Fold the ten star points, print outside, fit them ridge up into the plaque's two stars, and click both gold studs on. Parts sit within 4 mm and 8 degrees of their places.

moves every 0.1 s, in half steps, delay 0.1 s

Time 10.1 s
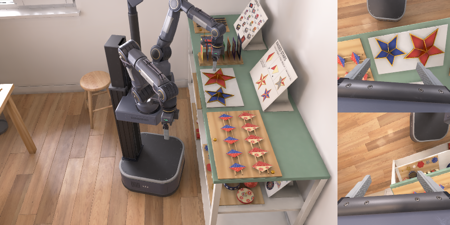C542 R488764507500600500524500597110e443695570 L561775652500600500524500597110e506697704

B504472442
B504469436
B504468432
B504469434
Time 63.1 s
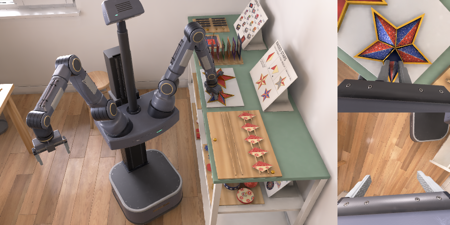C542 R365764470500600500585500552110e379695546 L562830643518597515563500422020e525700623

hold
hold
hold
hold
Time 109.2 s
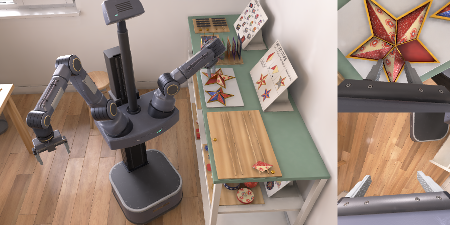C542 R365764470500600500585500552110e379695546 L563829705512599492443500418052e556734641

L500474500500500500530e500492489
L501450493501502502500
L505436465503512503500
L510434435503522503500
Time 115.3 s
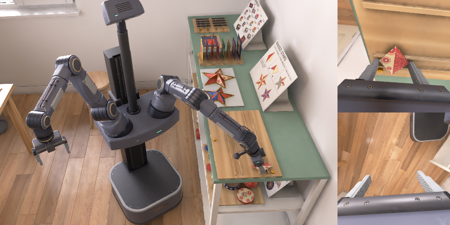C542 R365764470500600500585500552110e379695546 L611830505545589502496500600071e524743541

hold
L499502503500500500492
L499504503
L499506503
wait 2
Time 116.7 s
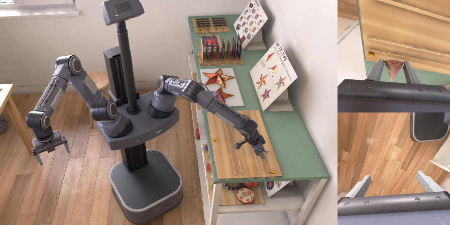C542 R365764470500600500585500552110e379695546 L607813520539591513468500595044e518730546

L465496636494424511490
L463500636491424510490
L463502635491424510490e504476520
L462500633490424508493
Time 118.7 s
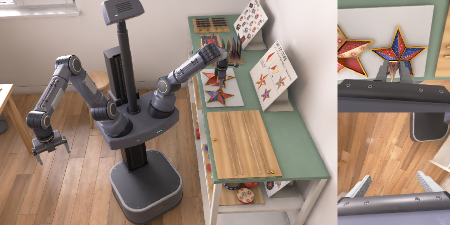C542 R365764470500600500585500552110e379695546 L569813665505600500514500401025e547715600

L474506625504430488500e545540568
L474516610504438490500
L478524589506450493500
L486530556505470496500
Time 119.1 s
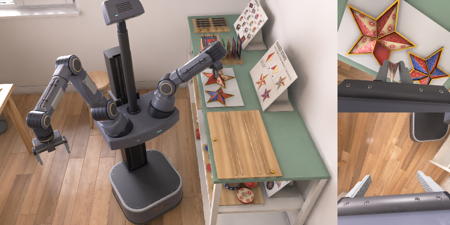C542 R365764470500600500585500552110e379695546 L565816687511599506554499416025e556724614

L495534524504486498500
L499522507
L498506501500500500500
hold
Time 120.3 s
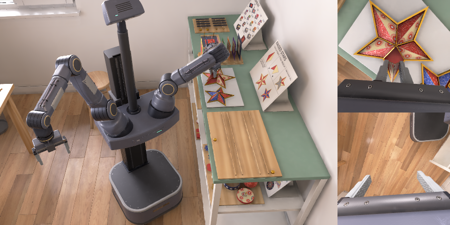C542 R365764470500600500585500552110e379695546 L564822692511599509562500422025e558728617

L498530496497500503500
L498536496496500506500
L498532496
L497518499
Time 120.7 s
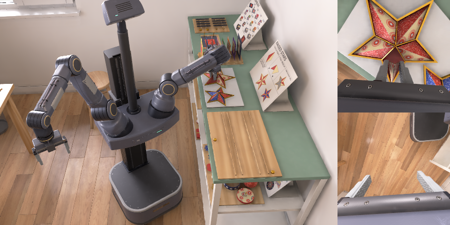C542 R365764470500600500585500552110e379695546 L564828691508599507562500422025e561732619

hold
hold
L500500500498500501527
hold
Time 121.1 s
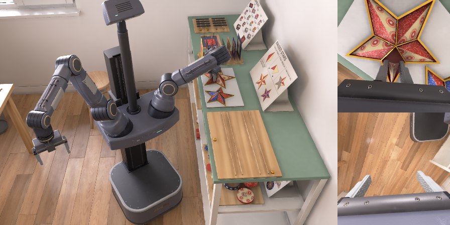C542 R365764470500600500585500552110e379695546 L563829691508599506562500422025e561733619

hold
hold
hold
hold
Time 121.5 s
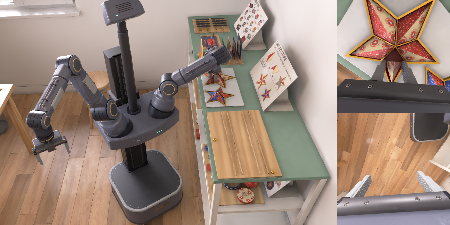C542 R365764470500600500585500552110e379695546 L564829691508600506562500422051e561733619

hold
hold
hold
hold
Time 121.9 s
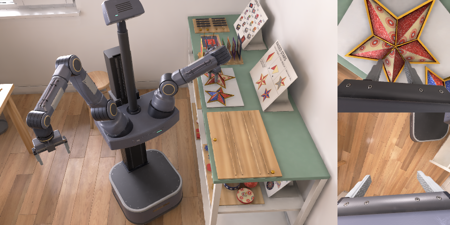C542 R365764470500600500585500552110e379695546 L564829691508600506562500422052e561733619

hold
L497476499500500500482
L498452494500504500500
L497438471500522500500e474454468
L495438446500542500500
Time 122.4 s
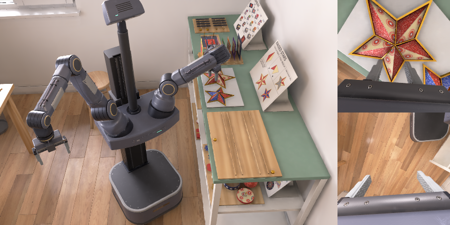C542 R365764470500600500585500552110e379695546 L563822690508599506560500420052e558727615

L495452424499558503500
L492472412499568503500
L491486406499572503500
L491494406499574503500
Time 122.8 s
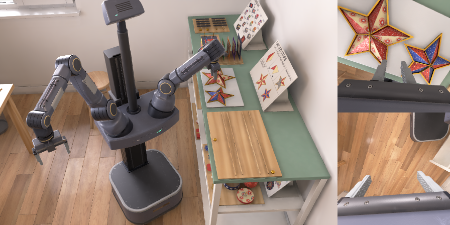C542 R365764470500600500585500552110e379695546 L562813672509600502518500402034e545712605

L492498408499574503500
L492498408499572503500e447468461
L492500408499572503500
L492500408501572502500
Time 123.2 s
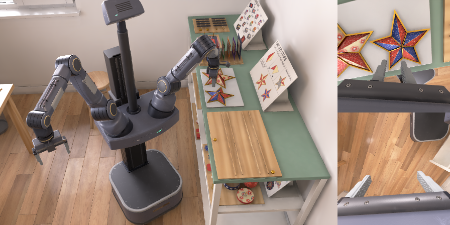C542 R365764470500600500585500552110e379695546 L561813652507600497462500408034e532704597

L493500410501570502500
L492500408501572502500
L491500411501572502500
L492498408501574502500
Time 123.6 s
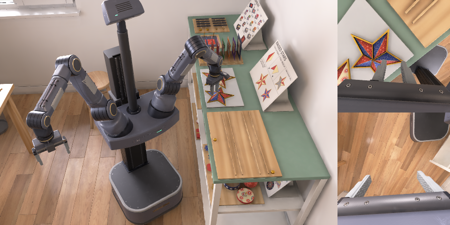C542 R365764470500600500585500552110e379695546 L559813631504600496419500441034e521700588

L492498408501572502500
L491500411500572500500
L491500411500572500500
L492500408500572500500
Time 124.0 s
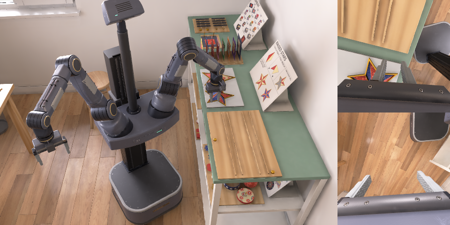C542 R365764470500600500585500552110e379695546 L558813611501600496400500494034e510699583

L493500410502572499500
L495500409502574499500
L495498409500574500500
L493498410500572500500
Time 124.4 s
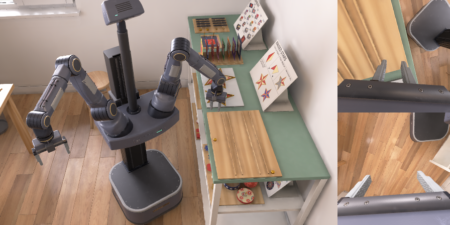C542 R365764470500600500585500552110e379695546 L557813591499600498412500547034e504698580

L493500410500572500500
L494502412500572500500
L494506412499572498500
L494512414499570498500
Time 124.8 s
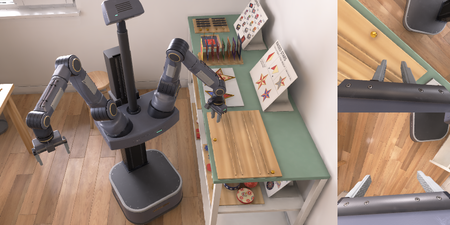C542 R365764470500600500585500552110e379695546 L555813570499600500451499587034e502699578

L495524424499562498500
L495536435499552498500
L497540462497532499500
L500536489497512499500
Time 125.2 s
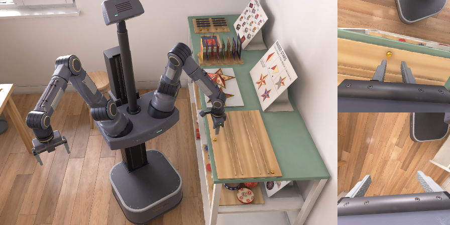C542 R365764469500600500585500552110e379695546 L554820554500600501493499600034e507703571

L500520500
L501506502
hold
hold
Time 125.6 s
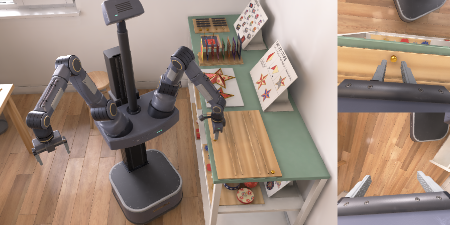C542 R365764470500600500585500552110e379695546 L554824553500600500495500600034e508704570

hold
hold
L500500504
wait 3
L499514503
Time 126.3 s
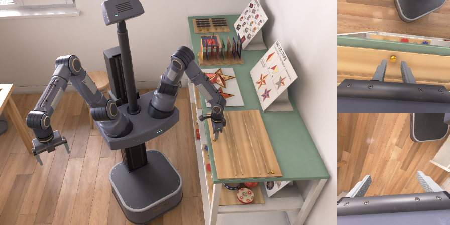C542 R365764470500600500585500552110e379695546 L554824554500600500495500600034e508704570

L498530501501500502500
L500536500
L500530500
L499518503
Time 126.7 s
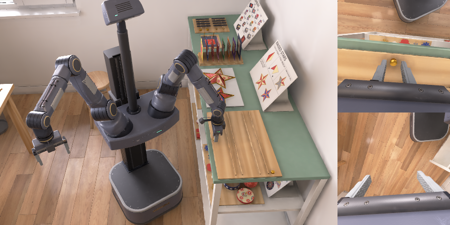C542 R365764469500600500585500552110e379695546 L554831553499600500495500600034e512707567

hold
hold
hold
L500498500500502500476
hold
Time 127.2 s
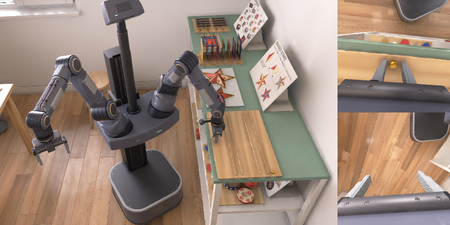C542 R365764470500600500585500552110e379695546 L554831553500600500495500600034e513708566

L499500503500500500500
hold
hold
hold
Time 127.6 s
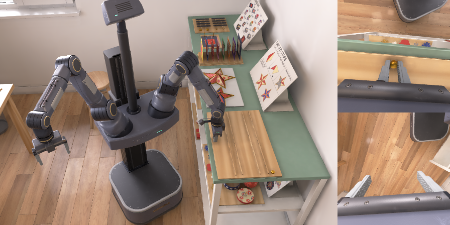C542 R365764470500600500585500552110e379695546 L554831553500600500496500600017e513708566

L501486502
L501466502
L501444513
L504428531
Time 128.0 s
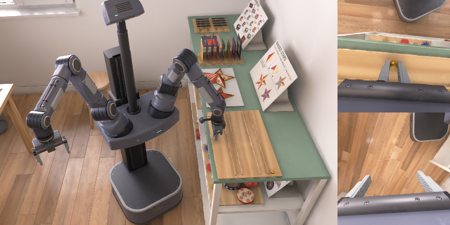C542 R365764469500600500585500552110e379695546 L554825554500600500496500600017e509704570

L509430559e474462563
L515452589
L518472612
L520488622
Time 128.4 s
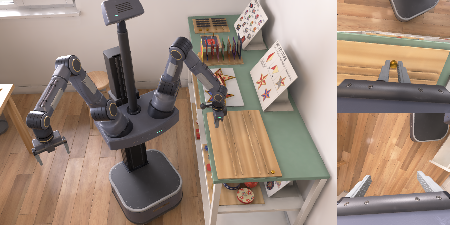C542 R365764470500600500585500552110e379695546 L557813572499600500495500600017e507696587

L521496623
L519500624
L520500626
L521500628
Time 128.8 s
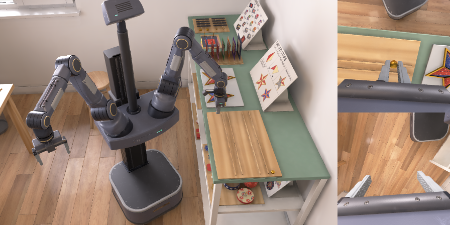C542 R365764470500600500585500552110e379695546 L562813602499600499496501600017e512694604

L520500626
L521500628
L518500612e511506554
L514500587e513506525
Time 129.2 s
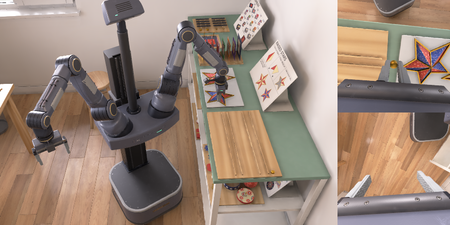C542 R365764470500600500585500552110e379695546 L565813627499600499495500600017e515695619

L512500571e518506492
L512500566e531508470
L514504574e547514461
L513510583e558522472
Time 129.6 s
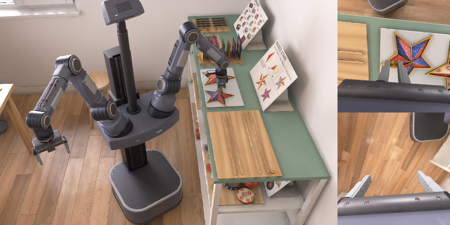C542 R365764470500600500585500552110e379695546 L568814643499600500496500600017e521697615

L510516567e550524490
L506520541
L502514521
hold
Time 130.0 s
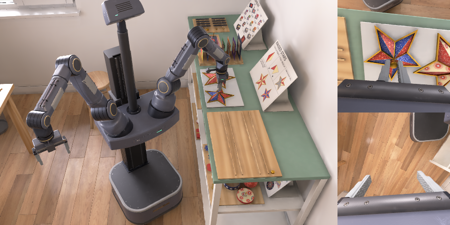C542 R365764470500600500585500552110e379695546 L569817650499600500496500600017e530702614

L499500503
L498500501
hold
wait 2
L497498499
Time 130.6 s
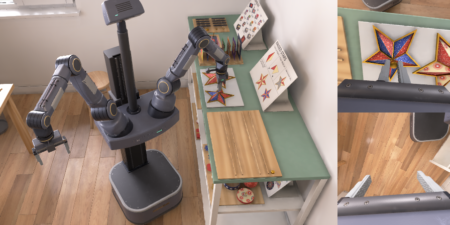C542 R365764470500600500585500552110e379695546 L569817650499600500496500600017e530702614

hold
hold
hold
L500506500
L499514498499498498500
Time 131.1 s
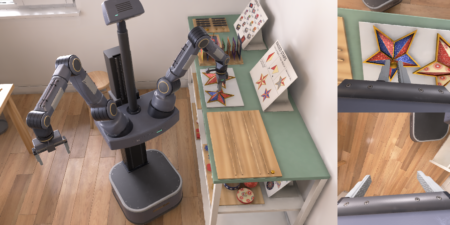C542 R365764470500600500585500552110e379695546 L569817650500600500495500600017e531702613

L499516498
L500514500
L500514500
L500514500
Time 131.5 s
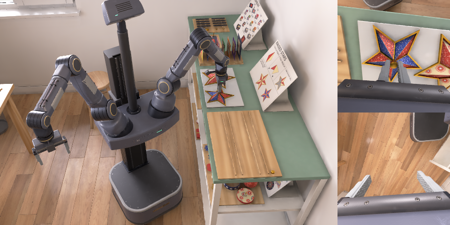C542 R365764470500600500585500552110e379695546 L569821650500600500495500600017e533704613

L499508498
hold
hold
L500498500500500500510
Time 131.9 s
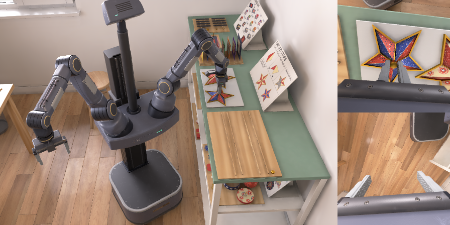C542 R365764470500600500585500552110e379695546 L569822649500600500495500600017e534704613

L501498502500500500509
hold
L498500501
L498498501
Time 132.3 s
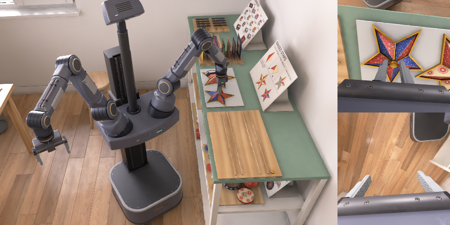C542 R365764470500600500585500552110e379695546 L569822649500600500495500600026e534704613

L500486500
L500476500
L498482501
hold
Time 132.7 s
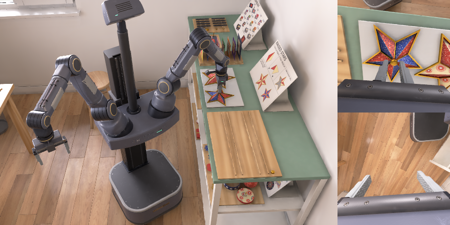C542 R365764470500600500585500552110e379695546 L569819649500600500495500600026e531702613

hold
hold
L500498500500500500474
hold
hold
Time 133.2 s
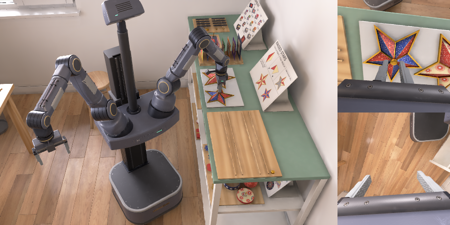C542 R365764470500600500585500552110e379695546 L569819649500600500495500600026e531702613

hold
hold
hold
hold
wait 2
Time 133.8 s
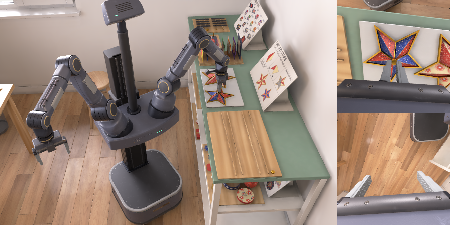C542 R365764470500600500585500552110e379695546 L569819649500600500495500600000e531702613

hold
L499502503
L499506503
L500510500500502500500
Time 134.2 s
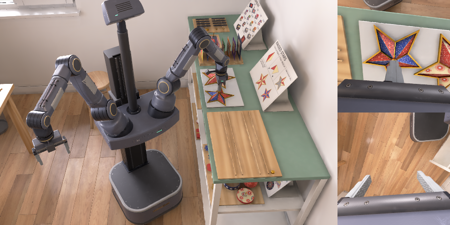C542 R365764470500600500585500552110e379695546 L569819650500600500495500600000e532702613

L500510500
L500508500
hold
hold
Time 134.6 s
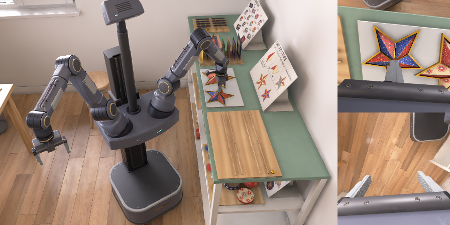C542 R365764470500600500585500552110e379695546 L569821649500600500495500600000e533703613

hold
L498510501
L498516501
L500522500
L500526500
hold
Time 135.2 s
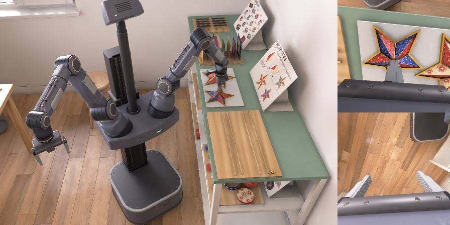C542 R365765469500600500585500552110e379695546 L569821649501600500495500600000e534703613

hold
hold
hold
L500502500
L500478500
